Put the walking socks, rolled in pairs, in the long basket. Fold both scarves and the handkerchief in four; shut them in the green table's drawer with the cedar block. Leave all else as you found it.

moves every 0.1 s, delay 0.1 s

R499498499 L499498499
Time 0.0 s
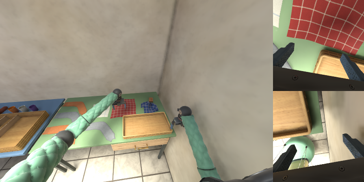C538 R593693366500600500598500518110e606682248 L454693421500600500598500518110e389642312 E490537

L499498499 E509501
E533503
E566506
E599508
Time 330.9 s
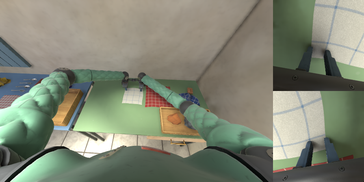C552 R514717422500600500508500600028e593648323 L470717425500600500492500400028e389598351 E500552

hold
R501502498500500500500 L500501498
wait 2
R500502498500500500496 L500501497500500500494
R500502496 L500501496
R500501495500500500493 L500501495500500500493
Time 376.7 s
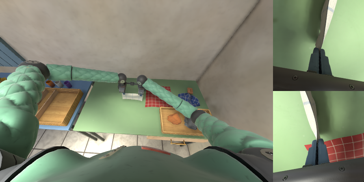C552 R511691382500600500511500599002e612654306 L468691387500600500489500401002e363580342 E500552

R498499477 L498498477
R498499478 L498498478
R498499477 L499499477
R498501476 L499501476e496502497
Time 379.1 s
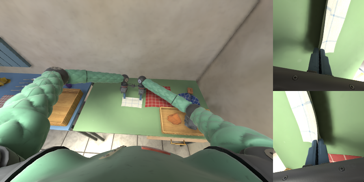C553 R511710383495588452510548587002e602647320 L468710388495588453490452413002e385596349 E500552

R503506516492500501500e476492520 L502507516492500502500
R502506516494500501500 L502505516494500501500
R501505514497500500500 L502504514497500500500
R502503511499500500500 L502503510
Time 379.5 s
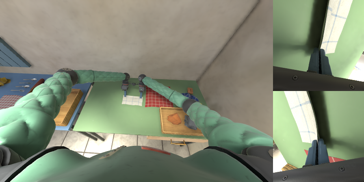C553 R512712390494582444509557582002e596644325 L469712395494582444491443418002e393599351 E500552

R501501507 L502502507
R501500503
hold
hold
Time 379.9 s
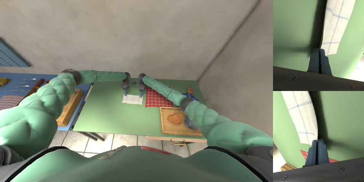C553 R512714394494582443509558581002e594643327 L469714398494582443491443418002e397601351 E500552

hold
hold
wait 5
R500497498500500500508 L499497499499500501510
R500496497500500500518 L499496498499500501518
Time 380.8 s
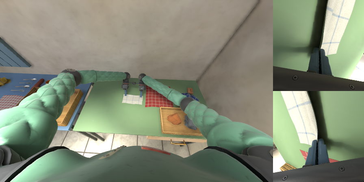C553 R512714394494582443509558581002e594643327 L469714398494582443491442419002e397601352 E500552

R500496496 L500495497
R500496497501500500509 L500495497501500500512
R500496500502500500500 L500496500502500500500e508499503
R501496504504500499505 L501497503504500499504
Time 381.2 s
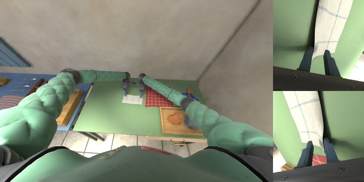C553 R512713393494583444509556582025e595643326 L469712398494582444491443418026e396599352 E500552

R501496508508500499500 L501496508507500499500
R501495511511500499500 L501495511511500499500
R502492511513500499500 L501492512514500499500
R502490510515500498504 L501490510516500499504
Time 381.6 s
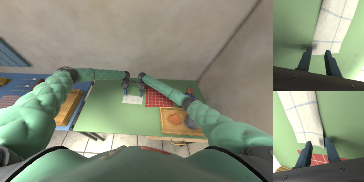C553 R513711397495590456510544589030e598642326 L470711402495590456490456411030e392596352 E500552

R502487507518500498500 L501487506517500498500
R501484503518500498500 L501484503517500498500e484485498
R501489500511500499500 L500488500511500499500
L501495499
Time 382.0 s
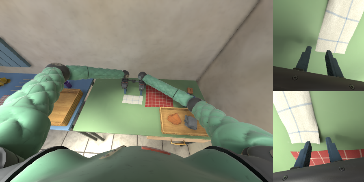C553 R513706400498598478511522597034e606641325 L470706405497597477490477403034e383589351 E500552

hold
R500499500
hold
R500498498
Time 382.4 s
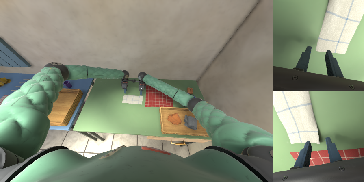C553 R513706400498597478511522597034e606641324 L470706405497597477490477403034e383589350 E500552

R500498497
R500498497 L500497497
R500498498
hold
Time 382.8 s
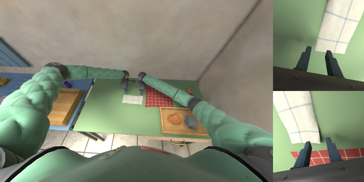C553 R513706400498598478511522597034e606641324 L470706404497597477490477403034e383588351 E500552

hold
R503497500501500500500 L501497500501498500500
R506494501502500500503 L502495499503495500503
R509491503504500500500 L503493499505492500500
R511490504506500499505 L504492499506490501505
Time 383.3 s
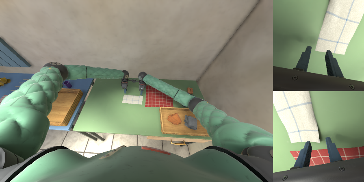C553 R514705400498598480511520597036e609640324 L470705404498598480494480402037e381588350 E500552

R514488504506500499500 L504491500506488501500
R515488505506500500503 L504491500507486500500
R515488505507500500500 L505492499507485500500e499497500
R516488505508500499500 L505492498507485501505e501498501
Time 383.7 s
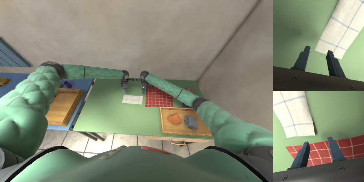C553 R520700403498599489511511599042e615638322 L472702405500599489513489401040e378585349 E500552

R515489504507500499500 L506493499507486501500e503501501
R515490504506500499504 L505496498507486501500e504504501
R514490504504500500500 L505497498505485501500e505505501
R514491503502500500500 L506499496502485500500e507507502
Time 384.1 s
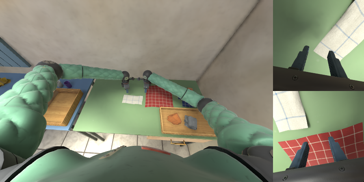C553 R526696405500600499511501599046e621636321 L474700405500600499535499406045e377585349 E500552

R515491502 L506499496500484500500
R514491501 L507499495500484500504
R515491502 L507498494500484500500
R514492501500500500503 L507499493500484500505
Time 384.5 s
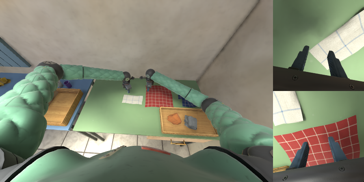C553 R532693406500600500511500599046e626633319 L477700403500600500556500417049e378587349 E500552

R514491501 L507499492500484500500
R514491501 L508499492500484500500
R514492502 L508499492500484500500e509507502
R514493502500500500503 L508500491500484500500e509507502
